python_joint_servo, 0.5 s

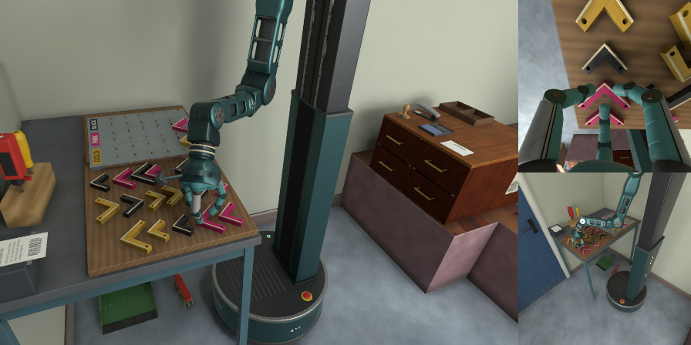R joints -40 9 90 15 -62 157, 387 285 917, 0 0 -100, -50 -87 0, 32, tips 0 -24 153, 21 12 152, -21 12 153. Torso joints 837. Base. Camera 559 945 1487, -37 -75 -55, -91 40 6
arm.servo_j([-0.692, 0.156, 1.578, 0.253, -1.079, 2.743])
arm.gripper.move(0.032)
arm.move_thumb(0.000, -0.024, 0.153)
arm.move_index(0.021, 0.012, 0.152)
arm.move_middle(-0.021, 0.012, 0.153)
torso.move(0.837)
base.move(0.000, 0.000, 0.000)

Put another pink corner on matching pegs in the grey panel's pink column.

arm.servo_j([-0.689, 0.160, 1.495, 0.267, -1.004, 2.716])
arm.gripper.move(0.017)
arm.move_thumb(0.000, -0.016, 0.153)
arm.move_index(0.015, 0.009, 0.152)
arm.move_middle(-0.013, 0.008, 0.153)
